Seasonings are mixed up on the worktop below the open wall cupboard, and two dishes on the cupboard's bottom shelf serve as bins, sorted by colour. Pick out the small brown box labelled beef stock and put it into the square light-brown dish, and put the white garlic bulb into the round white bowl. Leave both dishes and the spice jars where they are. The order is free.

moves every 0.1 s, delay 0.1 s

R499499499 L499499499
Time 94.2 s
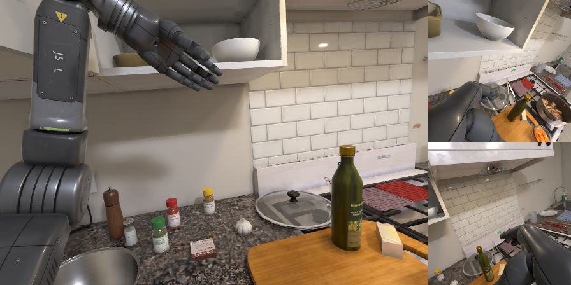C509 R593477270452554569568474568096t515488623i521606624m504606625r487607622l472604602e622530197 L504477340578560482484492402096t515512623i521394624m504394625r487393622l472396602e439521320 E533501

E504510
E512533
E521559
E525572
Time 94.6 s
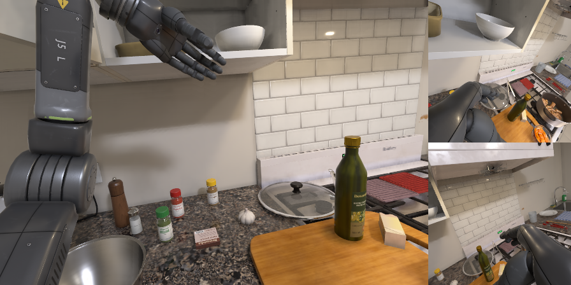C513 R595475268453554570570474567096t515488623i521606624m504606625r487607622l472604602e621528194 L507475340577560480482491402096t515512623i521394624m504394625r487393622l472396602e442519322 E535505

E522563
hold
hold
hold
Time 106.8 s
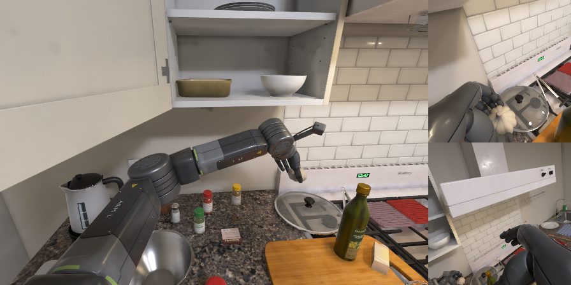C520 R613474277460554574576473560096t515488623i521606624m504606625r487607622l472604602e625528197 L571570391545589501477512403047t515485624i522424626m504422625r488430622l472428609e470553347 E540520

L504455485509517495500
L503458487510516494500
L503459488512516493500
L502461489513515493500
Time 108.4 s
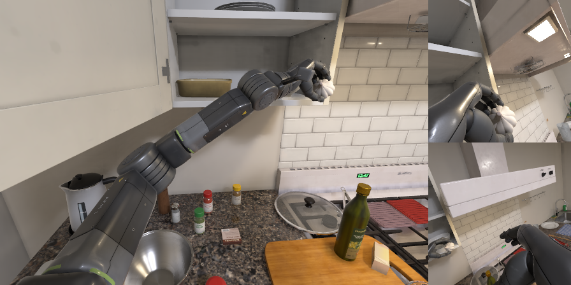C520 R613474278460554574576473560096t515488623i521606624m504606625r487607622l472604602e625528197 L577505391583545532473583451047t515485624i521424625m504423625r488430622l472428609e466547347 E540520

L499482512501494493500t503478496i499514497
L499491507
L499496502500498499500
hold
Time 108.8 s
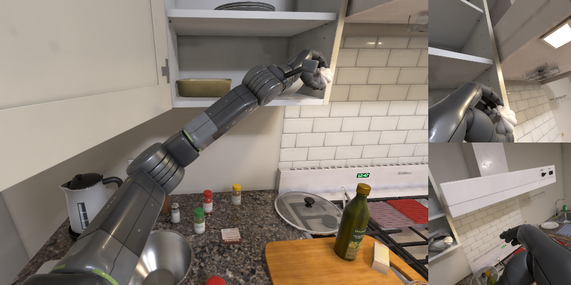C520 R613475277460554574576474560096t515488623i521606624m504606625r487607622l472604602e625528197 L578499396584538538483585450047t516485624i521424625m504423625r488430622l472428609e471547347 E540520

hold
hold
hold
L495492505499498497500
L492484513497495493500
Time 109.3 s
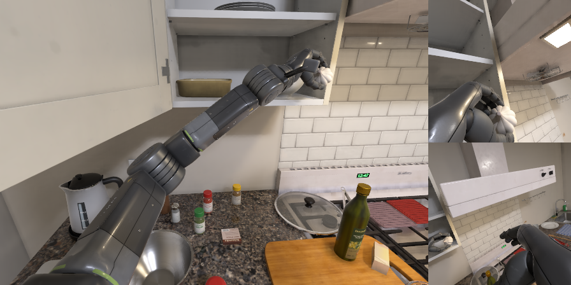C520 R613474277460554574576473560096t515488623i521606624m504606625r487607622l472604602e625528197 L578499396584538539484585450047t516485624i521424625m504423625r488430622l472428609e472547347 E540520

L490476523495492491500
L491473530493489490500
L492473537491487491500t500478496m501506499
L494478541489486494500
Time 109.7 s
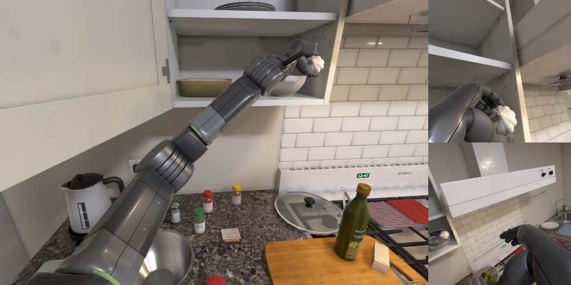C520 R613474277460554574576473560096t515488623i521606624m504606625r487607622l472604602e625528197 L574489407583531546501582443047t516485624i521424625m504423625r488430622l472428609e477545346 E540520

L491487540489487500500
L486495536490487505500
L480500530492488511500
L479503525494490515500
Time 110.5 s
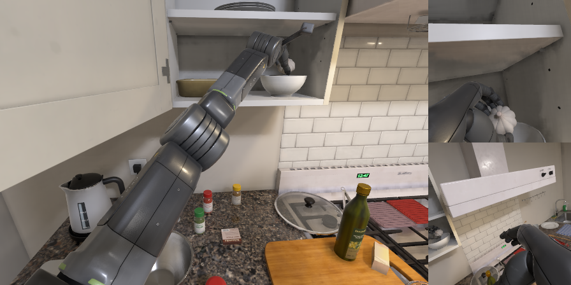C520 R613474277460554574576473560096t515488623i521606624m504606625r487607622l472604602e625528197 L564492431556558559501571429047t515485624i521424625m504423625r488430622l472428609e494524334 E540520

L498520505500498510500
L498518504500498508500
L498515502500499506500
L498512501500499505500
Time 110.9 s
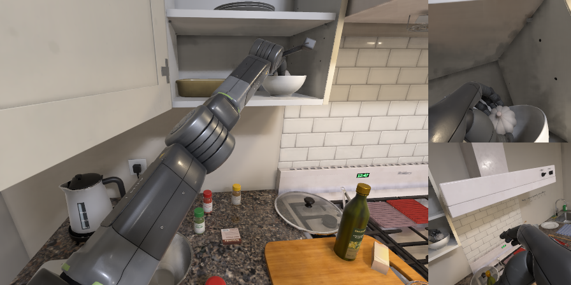C520 R613475277460554574576474560096t515488623i521606624m504606625r487607622l472604602e625528197 L563499433547565560494570429047t515485624i521424625m504423625r488430622l472428609e497524332 E540520

L498509500500500504500
L498507500500500504500
L499505500
L499502499
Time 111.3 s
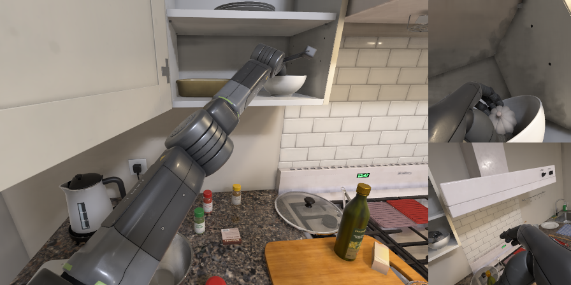C520 R613474277460554574576473560096t515488623i521606624m504606625r487607622l472604602e625528197 L563504434542568560490570429047t515485624i521424625m504423625r488430622l472428609e496526334 E540520

hold
hold
hold
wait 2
L497499498
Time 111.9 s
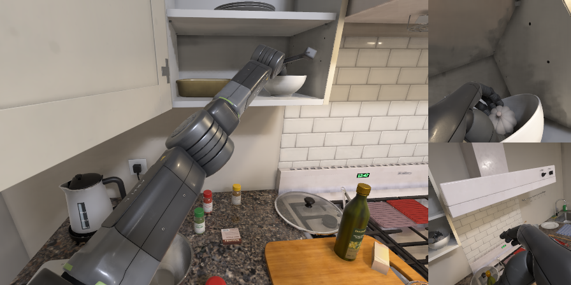C520 R613474277460554574576473560096t515488623i521606624m504606625r487607622l472604602e625528197 L563504434542568560489569429047t515485624i521424625m504423625r488430622l472428609e497526334 E540520

hold
hold
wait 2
L500498497t501489499i499507499m500503499
L501497497t499500500i500501500m500501500
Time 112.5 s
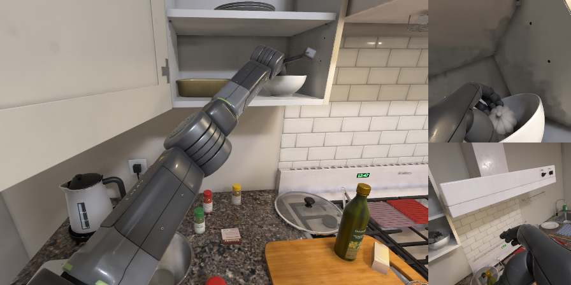C520 R613474277460554574576473560096t515488623i521606624m504606625r487607622l472604602e625528197 L563504434542568560489569429047t515485624i521424625m504423625r488430622l472428609e496527334 E540520

Lt500501500i500499500m500499500r500499500l500499500
L499498498t500501500i500498500m500498500r500498500l500498500
Lt500501500i500497500m500497500r500497500l500497500
Lt500502500i500497500m500497500r500496500l500496500
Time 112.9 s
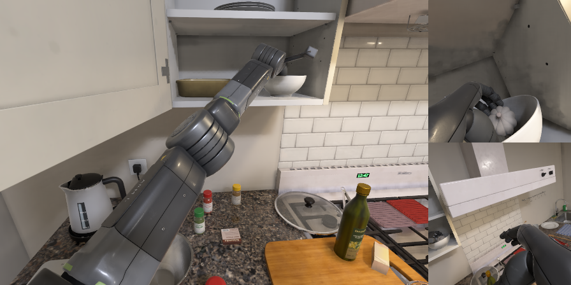C520 R613474277460554574576473560096t515488623i521606624m504606625r487607622l472604602e625528197 L564504433542568560489570429051t515488624i521422625m504421626r488429622l472427609e497526334 E540520

Lt500505500i500493500m500494500r500489500l500489500
L498499499t500504500r500488500l501489500
Lt500502500
L498497498500500499500t500501500m500498500r500495500l500495500
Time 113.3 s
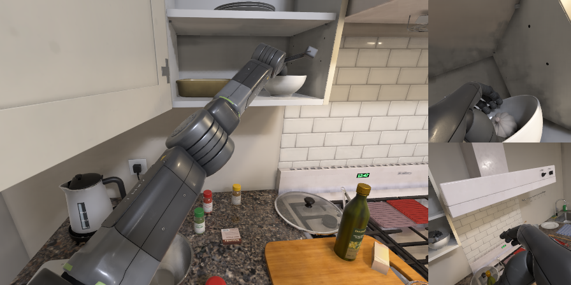C520 R613474277460554574576473560096t515488623i521606624m504606625r487607622l472604602e625528197 L564504433542568560489569429061t515492625i521416625m504416626r488418622l472416610e497526333 E540520

L497490497499500496500t500506500i500494500m500493500r500492500l500492498
L494482496498500491500t500511500i500488500m500488500r500487500l500489496
L492477493496500487500t500515500i500485500m500485500r500487500l500489495
L490476492494500484500r500490500l500493497
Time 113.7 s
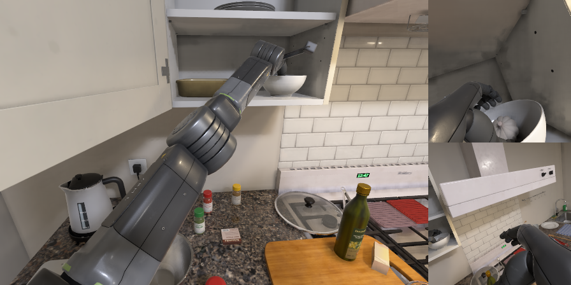C520 R613474277460554574576474560096t515488623i521606624m504606625r487607622l472604602e625528197 L563500433545566559493569428075t515498625i521408626m504408626r487408622l473407608e497524332 E540520

L489477491492500483500l499494497
L488479489490499482500t500501500
L490482486488499483500
L492486483487499485500
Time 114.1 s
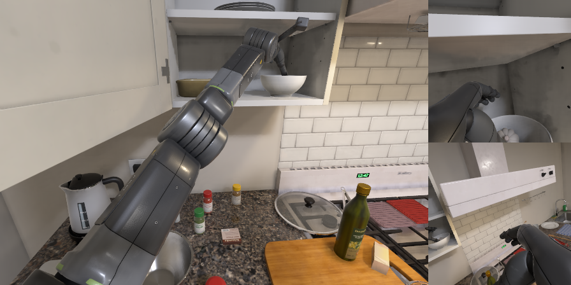C520 R613474277460554574576473560096t515488623i521606624m504606625r487607622l472604602e625528197 L560491429560560553509561421096t515509624i521398625m504398626r487398622l472400605e493522333 E540520

L498490478487499488500
L503493473487499492500
L511497464488500497500
L517501456490501501500
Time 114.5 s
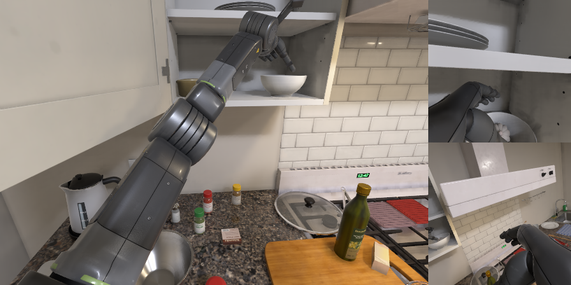C520 R613474277460554574576473560096t515488623i521606624m504606625r487607622l472604602e625528197 L560487421569557544520543412095t515508624i521398625m504398626r487398622l472400605e489521334 E540520

L521506450492501506500
L521510447494500510500
L520515446496501512500
L518521449497501513500
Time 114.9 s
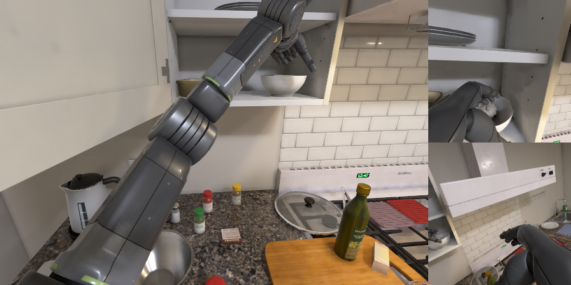C520 R613474277460554574576473560096t515488623i521606624m504606625r487607622l472604602e625528197 L567489405567564537518534408095t515508624i521398625m504398626r487398622l472400605e489521334 E540520

L513531459497501513500
L508540469497501511500
L501550482497501509500e494526515
L497557490497501507500e490533518
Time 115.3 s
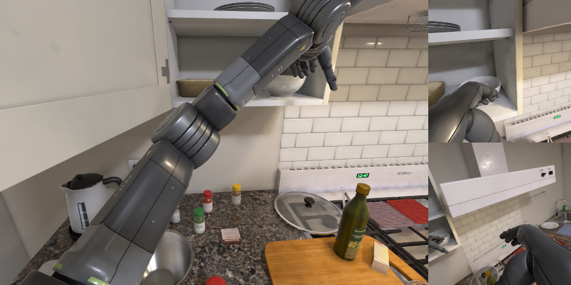C520 R613475277460554574576473560096t515488623i521606624m504606625r487607622l472604602e625528198 L573501385554577534511533406095t515508624i521398625m504398626r487398622l472400605e490524336 E540520

L493560498497501506500
L490560502497500505500
L486559505497500504500
L484557506497500502500
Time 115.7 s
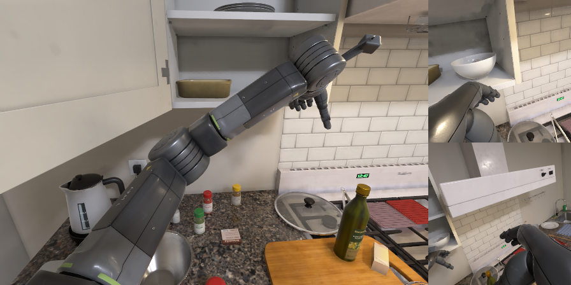C520 R613475278460554574576474560096t515488623i521606624m504606625r487607622l472604602e625528197 L572526383548582531508530405095t515508624i521398625m504398626r487398622l472400605e484538342 E540520

L481557508497501502500
L479556510497500502500
L478555511
L477555511497500501500
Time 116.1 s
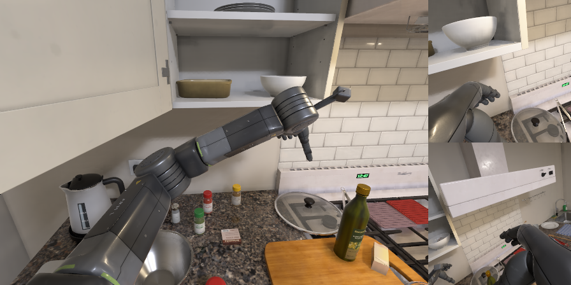C520 R613475277460554574576473560096t515488623i521606624m504606625r487607622l472604602e625528197 L565549386546585528507527404095t515508624i521398625m504398626r487398622l472400605e474551347 E540520

L476553511e471529502
L474553511497500501500e470528500
L472553510e469526498
L471551510498500500500
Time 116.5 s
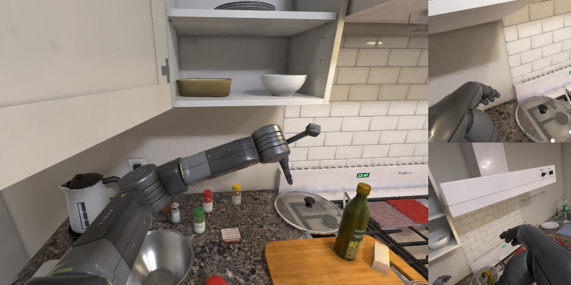C520 R613474278460554574576474560096t515488623i521606624m504606625r487607622l472604602e625527197 L556570390544586525507524403095t515508624i521398625m504398626r487398622l472400605e461561348 E540520

L471552509497500500500
L471551508497499500500
L469552507497499501500
L468551506497500501500
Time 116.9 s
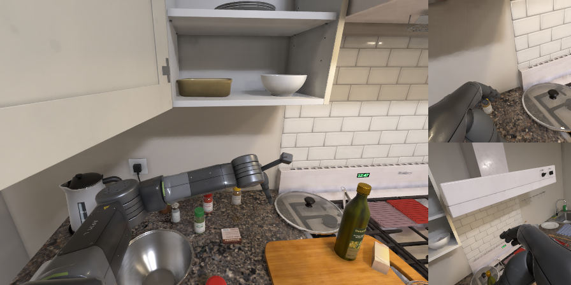C520 R613474277460554574576473560096t515488623i521606624m504606625r487607622l472604602e625527197 L546589394544587522507521403095t515508624i521398625m504398626r487398622l472400605e448570346 E540520

L468550506497500500500
L468549505496500500500
L469549504496500500500
L472547503497500500500
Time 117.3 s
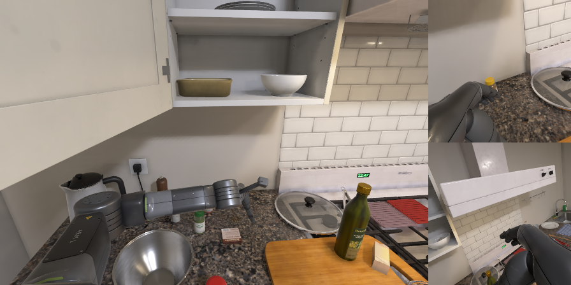C520 R613474278460554574576473560096t515488623i521606624m504606625r487607622l472604602e625527197 L532612397544588518508516402095t515508624i521398625m504398626r487398622l472400605e437575342 E540520

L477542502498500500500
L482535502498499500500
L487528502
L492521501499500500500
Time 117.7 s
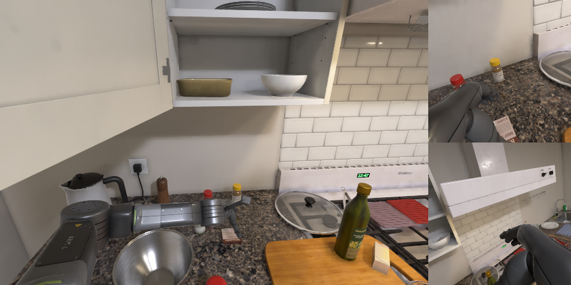C520 R613474278460554574576473560096t515488623i521606624m504606625r487607622l472604602e626527197 L523630398543589515508512401095t515508624i521398625m504398626r487398622l472400605e431578338 E540520

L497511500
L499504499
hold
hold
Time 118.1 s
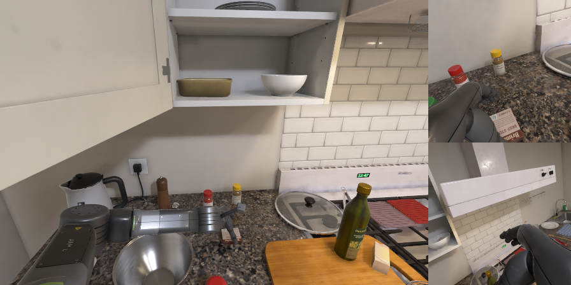C520 R613474278460554574576473560096t515488623i521606624m504606625r487607622l472604602e626527197 L521636399544589514508511401095t515508624i521398625m504398626r487398622l472400605e430580338 E540520

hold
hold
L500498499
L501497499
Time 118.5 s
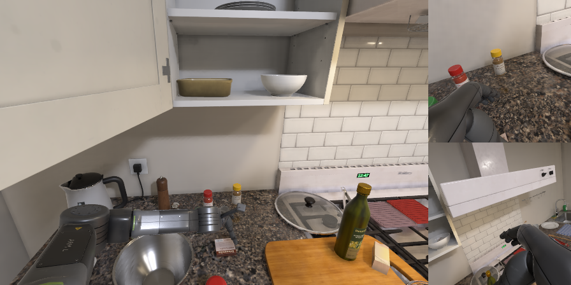C520 R613474278460554574576473560096t515488623i521606624m504606625r487607622l472604602e625527197 L521636399543589514508511401095t515508624i521398625m504398626r487398622l472400605e430580338 E540520

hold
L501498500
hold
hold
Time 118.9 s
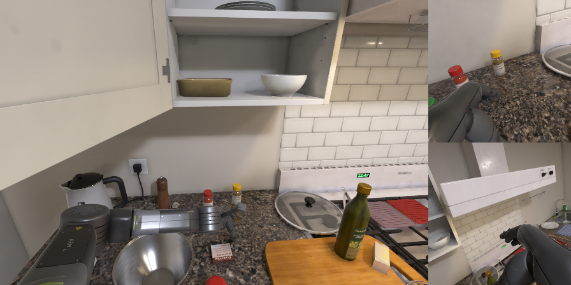C520 R613474278460554574576473560096t515488623i521606624m504606625r487607622l472604602e625527197 L521636399543589514508511401095t515508624i521398625m504398626r487398622l472400605e430580338 E540520

hold
L496496492500499501500
L492493484499498502500
L487492477498497503500
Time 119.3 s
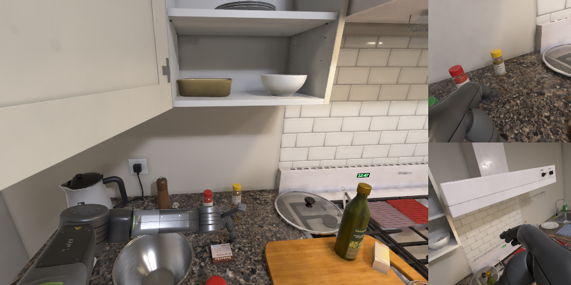C520 R613474278460554574576473560096t515488623i521606624m504606625r487607622l472604602e625527197 L520635397543589514509511401095t515508624i521398625m504398626r487398622l472400605e430579337 E540520

L485493472498497503500
L484498470498497504500
L484503471497497505500
L488508476497498506500
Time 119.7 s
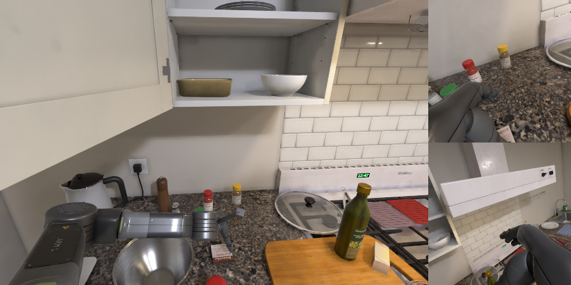C520 R613474278460554574576473560096t515488623i521606624m504606625r487607622l472604602e626527198 L515633388539591514512510401095t515508624i521398625m504398626r487398622l472400605e425577336 E540520

L491508483497498505500
L496505491
L499502496499500501500
hold
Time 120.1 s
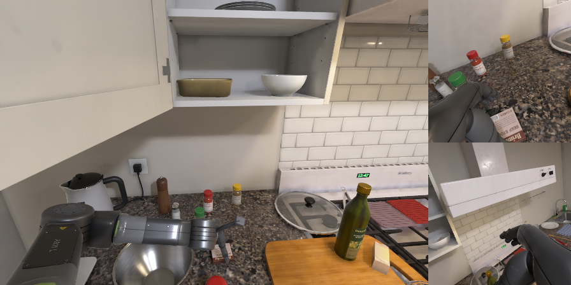C520 R613474278460554574576473560096t515488623i521606624m504606625r487607622l472604602e626527198 L511636381533594511514507401095t515508624i521398625m504398626r487398622l472400605e423577335 E540520

hold
hold
L499506499t500495500i500506500m500505500r500504500l500505502
L498512498500500501500t500489500i500511500m500510500r500510500l500510504
L498516497t500489500i500511500m500511500r500511500l500512504
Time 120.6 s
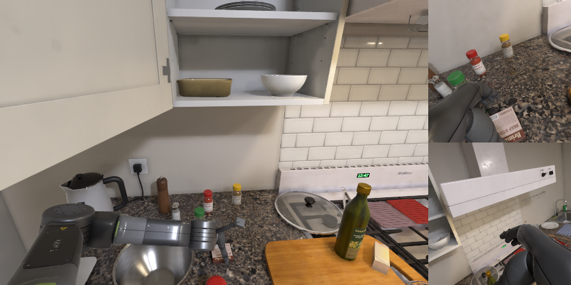C520 R613474278460554574576473560096t515488623i521606624m504606625r487607622l472604602e626527198 L511638381532594511514507401088t515505625i521403626m504401626r487400622l473405607e423577335 E540520

L499513497t500490500i500510500m500511500r500510500l500506501
L499510498t500489500i500511500m500512500r500511500l499501499
L500506499t500496500i500501500m500500499r500506500l499497499
Lt500491500i500502500m500500499r500503500l499498498
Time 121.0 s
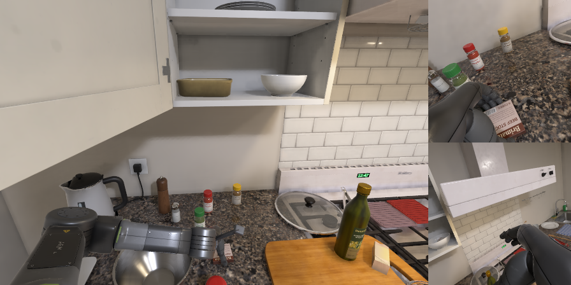C520 R613474278460554574576473560096t515488623i521606624m504606625r487607622l472604602e626527198 L511643380532594511514507401062t515492625i521416626m504414626r487415622l473417611e424579334 E540520

L500501499t501483499i500506500m500501500
Lt501479498i499510499m500505500r500502500
Li499511499
Lt500478497i499514499m500508499l500503500
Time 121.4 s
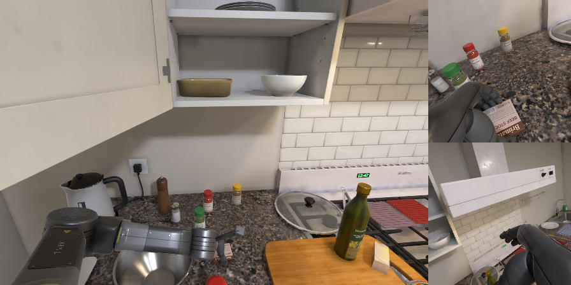C520 R613474278460554574576473560096t515488623i521606624m504606625r487607622l472604602e625527198 L511644380531594511514507401061t516490625i521415625m504413625r487414622l473415609e424579335 E540520

Lr500503499
hold
Li500513499
hold
L500496499r501504500
L501487498499500500500
L505475498497501499500e500489502
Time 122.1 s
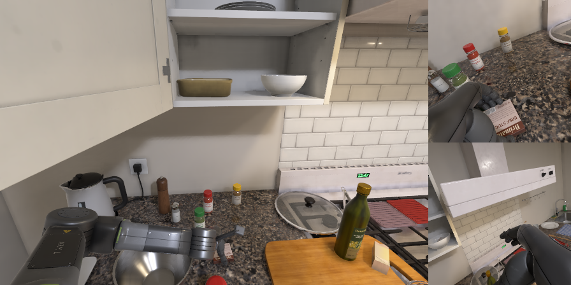C520 R613474278460554574576473560096t515488623i521606624m504606625r487607622l472604602e626527198 L511643380532594511514507401059t516489625i521417625m504414625r487414621l472418609e424579335 E540520

L510466499495502498500t499479497i499507500e501485504
L517458501492503496500
L523454502489504495500t499480498m501508499
L528449503487505494500t499481498i500506500
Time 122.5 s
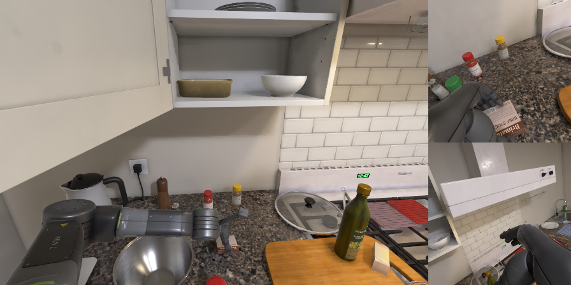C520 R613475278460554574576473560096t515488623i521606624m504606625r487607622l472604602e626528197 L515632379534594504512500401058t516489625i521419626m503413625r488414621l472418609e424575336 E540520

L532449504486506494500t498482498
L534451504486505494500
L535452504486504495500t498483498i499505499
L535451504487504496500t499484498m501508499r500504500
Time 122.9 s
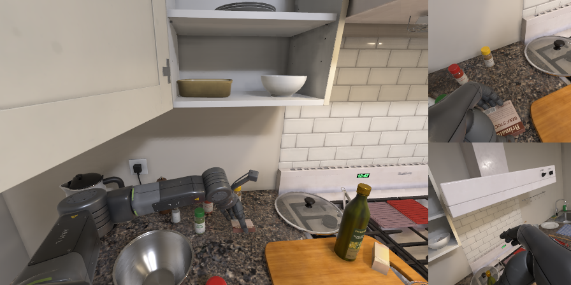C520 R613474278460554574576473560096t515488623i521606624m504606625r487607622l472604602e626528197 L529610381542589482504478402058t515489625i521420626m504413626r488414621l472418609e432571340 E540520

L535452503489503496500i500504499m501507499
L535451502490501497500
L534451501491500499500
L533450500493499501500
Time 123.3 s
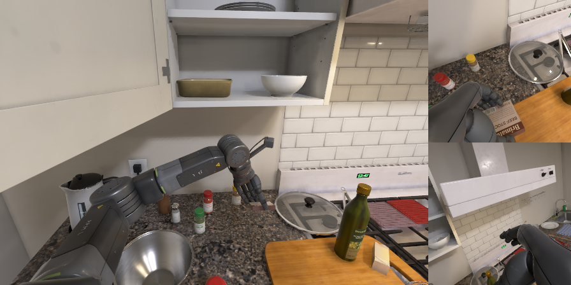C520 R613475278460554574576473560096t515488623i521606624m504606625r487607622l472604602e626528197 L543591382545583467499463407058t515489625i521419625m504413626r487414621l472418609e448567346 E540520

L533450498495498502500
L532449497497496504500
L531448497500494505500
L529446496502493507500
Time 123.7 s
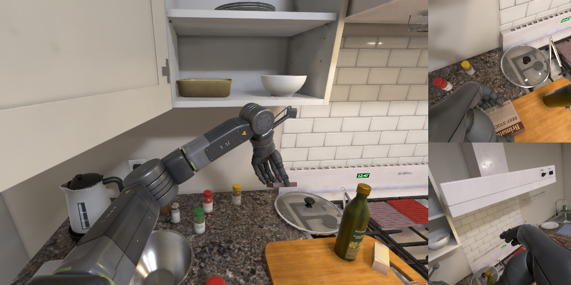C520 R613475277460554574576473560096t515488623i521606624m504606625r487607622l472604602e625528197 L554574381544582462503457410058t515489625i521419625m504413626r487414622l472418609e467557348 E540520

L527444495504492508500
L523444495507490509500
L519444495510489510500
L513447496513489510500
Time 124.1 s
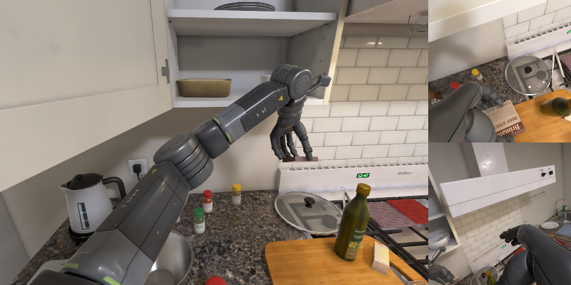C520 R613475277460554574576473560096t515488623i521606624m504606625r487607622l472604602e625528197 L566550380537589473519464409058t515489625i521419625m504413626r487414622l472418609e487539342 E540520

L506452497515489510500
L500457499516489510500
L496461501516490509500
L492464503516490509500
